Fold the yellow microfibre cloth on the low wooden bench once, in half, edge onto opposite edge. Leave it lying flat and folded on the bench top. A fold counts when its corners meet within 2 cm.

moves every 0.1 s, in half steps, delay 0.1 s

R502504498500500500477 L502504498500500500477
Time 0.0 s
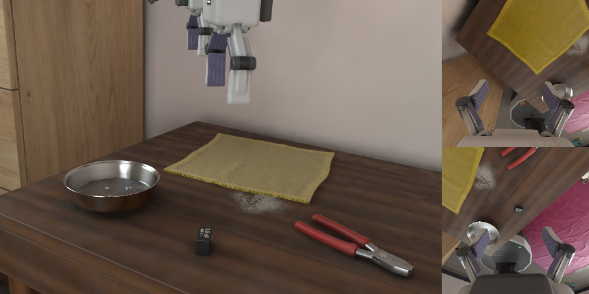C519 R503533393500600500527500404096e450429370 L489532487500600500527500404096e428435469

R512506512507506497500 L501506492500506500500
R528510530514516490460 L499510478500516500460
R543516549520524485473 L497516465500524500471
R550518560523526483473 L494522457500528500472
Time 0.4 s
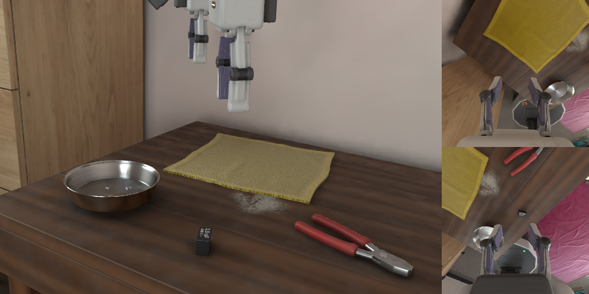C519 R507534398506600507518506402049e451431371 L488533483501600500517500402049e428434466

R555522567525528483500 L492526454500528502500
R557522569525528483500 L495526453500528502500
R557524569523526483500 L494528455500528500500
R557526569523526483500 L493532452500528500500
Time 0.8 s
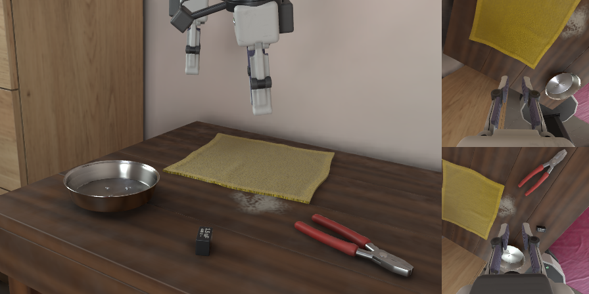C519 R516537410518597518503518402026e452437372 L487537475500600500500500400026e429434461

R557530569525526483500 L492534454500526500500
R557530567525526481500 L495536453500526502500
R557532567525526481500 L494536455500528502500
R557532569525526481500 L494538455500528500500
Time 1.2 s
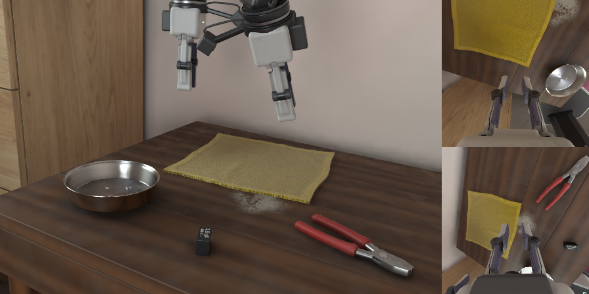C519 R528542423533590528488533406026e454449375 L485544466500600500481500402026e431436455

R552532562525528481500 L494536459500528500500
R545528553523528481500 L495532465500528500500
R529520535518520486500 L499522478500520500500
R514510516511510492500 L501512490
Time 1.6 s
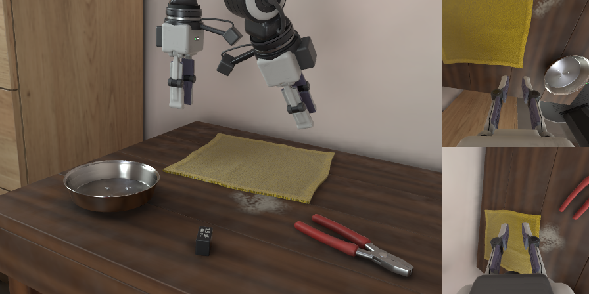C519 R537547434548581533476549416026e455465378 L483550458500600501463500407026e432439449

hold
hold
hold
hold
hold
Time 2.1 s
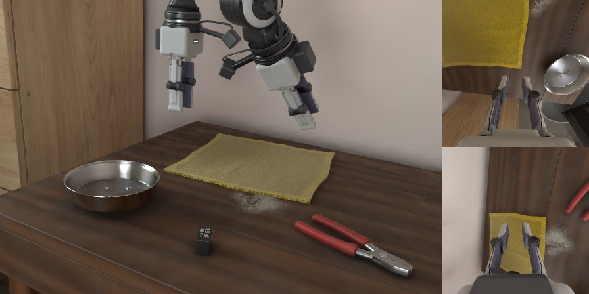C519 R538548435551579535475552418026e454468379 L483551457500600500461500408026e433440448

R504506499 L504504499
L506506499
R504506499
hold
hold
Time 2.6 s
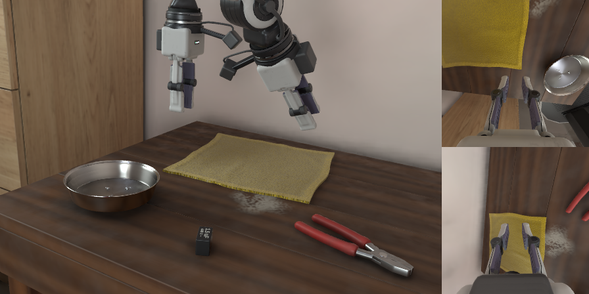C519 R538548435551579535475552418026e454468379 L484551457500600500461500408026e433441448

R502506498
R502514498e495496507 L502512498e497496510
R502528498e495510507 L502528498e497512510
R502544498e495526507 L502546500e497528510
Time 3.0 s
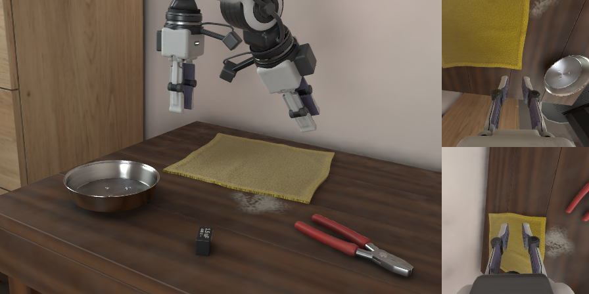C519 R538550435551579535475552418026e454471379 L484553457500600500461500408026e433443448

R502558498e495538507 L502556500e499538510
R502552498e495534507 L502550500e497534510
R502548498e495530507 L502546498e497532508
R502542498e495526507 L502544498e495530507
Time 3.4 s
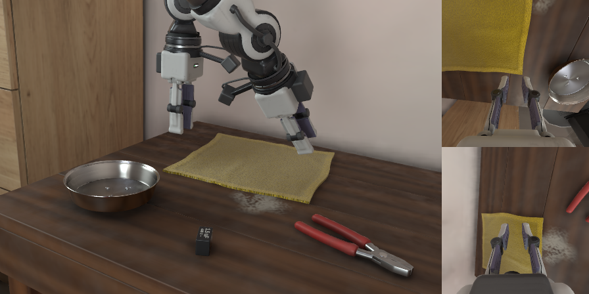C519 R538559435551579535475552418026e454479378 L484562457500600500461500408026e433450448

R502542500e495526507 L502544498e495530507
R502534500e495516509 L504534501e493522507
L504516501
hold
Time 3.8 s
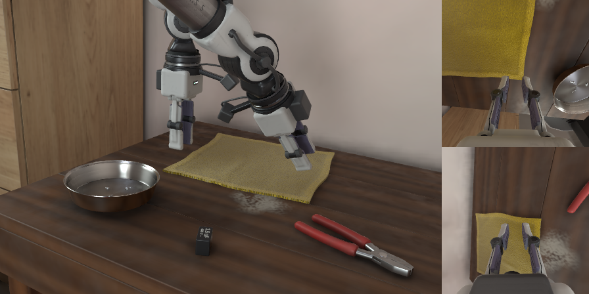C519 R538566435551579535475552418026e454486379 L484569457500600500461500408026e433458448

hold
hold
hold
R502512498 L500510500
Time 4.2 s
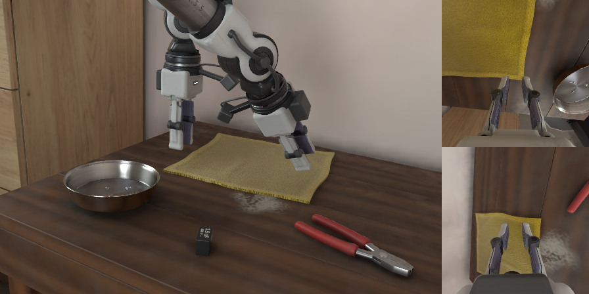C519 R538566435551579535475552418026e454486379 L484569457500600500461500408026e433458448

R500542500500498502500 L496542501
R498572502 L492574501500502502500
R498576502 L496576501
R502552500 L500550502
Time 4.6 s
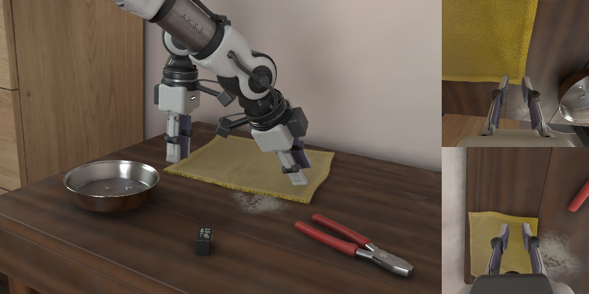C519 R537575436550579535476551418026e454494378 L482578458499600500461500408026e434463449

R502522498 L502522500
R502512498
hold
hold
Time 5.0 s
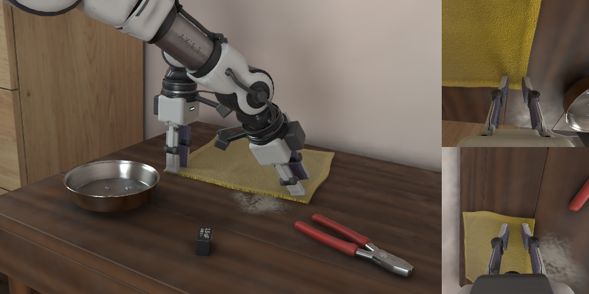C519 R537578436551579535476552418025e454501377 L482581458500600500460500408026e435468450

hold
R490510486496506512500 L490512497498506500500
R474510472495510520500 L477510493498512500500
R456510457496514526500 L461510488500518502500
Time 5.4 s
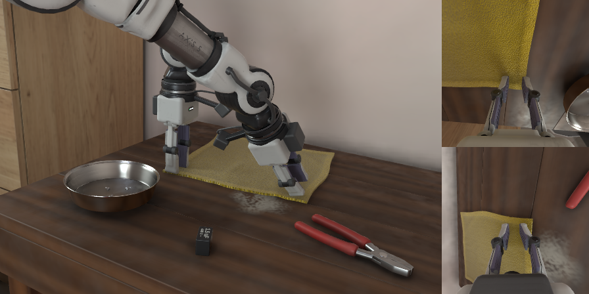C519 R536579434548581533472550418025e454500378 L481581458501600500458500409026e435467450

R443508445496518526500 L454510485502522502500
R434506438497520524500 L450510483500522502500
R432506438497520522500 L450510481500522502500
R439506445497518520500 L458510484500520502500
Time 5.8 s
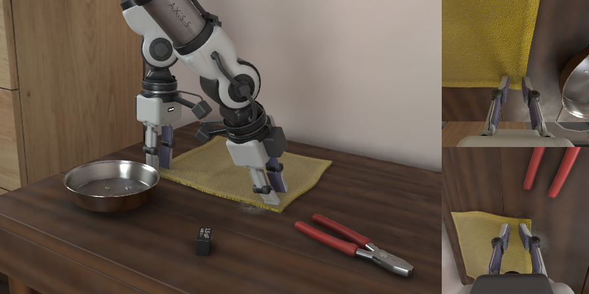C519 R524579424539588526455543422024e455483378 L473581455501600500446500416026e434462447

R453504459497516520500 L467510487500518502500
R473492476489510523500 L481510491500512502500
R490478484480504525500
R504470488474502527500
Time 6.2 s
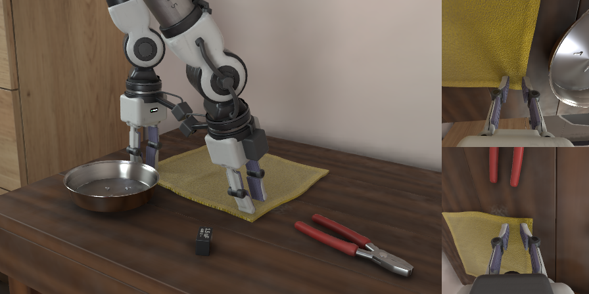C519 R515578417528594519442532425025e454474378 L467581453501600500438500422026e433459444

R508472487472502526500
R508474487472500526500
R508478485474500525500
R506488489484500516500
